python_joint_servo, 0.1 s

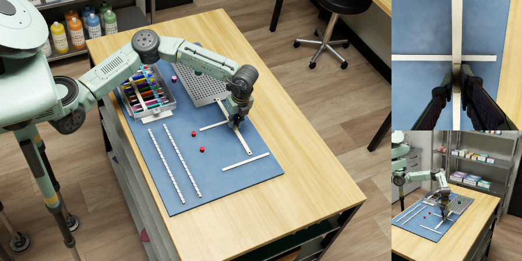R joints -22 106 93 77 -104 -93 36, 800 -158 45, 0 5 -100, 100 0 0, 11. Torso joints 618. Base. Camera 186 -983 1289, 30 54 -79, 91 -41 6
arm.servo_j([-0.392, 1.851, 1.622, 1.335, -1.823, -1.629, 0.632])
arm.gripper.move(0.011)
torso.move(0.618)
base.move(0.000, 0.000, 0.000)

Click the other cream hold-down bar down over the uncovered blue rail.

arm.servo_j([-0.391, 1.858, 1.613, 1.329, -1.828, -1.641, 0.635])
arm.gripper.move(0.000)
